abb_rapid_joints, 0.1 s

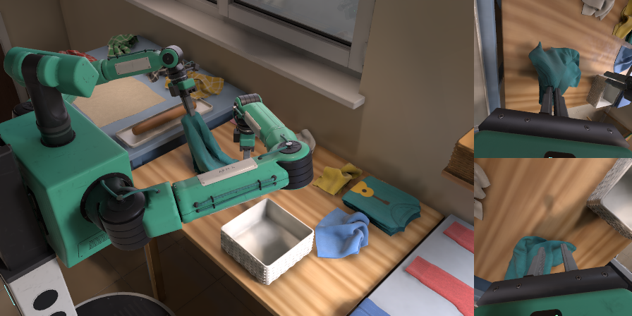R joints 97 25 -102 92 -83 81 -69, 610 -74 146, -1 1 -100, -71 -70 0, 32. L joints 74 50 -65 101 99 -85 49, 596 205 205, 0 -43 -90, 0 -90 43, 4. Torso joints 569. Base. Camera -236 -946 1114, 53 58 -62, 74 -68 0
T_ROB_R: MoveAbsJ [97.3,24.9,-101.8,91.6,-82.9,81.0,-69.1], vmax, fine, tool0;
T_ROB_R: g_MoveTo 32.3;
T_ROB_L: MoveAbsJ [74.3,49.9,-64.6,100.6,99.0,-85.4,49.1], vmax, fine, tool0;
T_ROB_L: g_MoveTo 4.4;
Set_torso [568.6];
Set_base [0.0,0.0,0.0];

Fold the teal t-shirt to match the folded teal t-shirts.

T_ROB_R: MoveAbsJ [95.0,21.7,-101.3,85.8,-82.5,78.8,-62.1], vmax, fine, tool0;
T_ROB_L: MoveAbsJ [73.7,50.9,-64.0,100.8,99.8,-85.0,48.3], vmax, fine, tool0;
T_ROB_L: g_MoveTo 0.0;
Set_base [0.0,0.1,0.0];
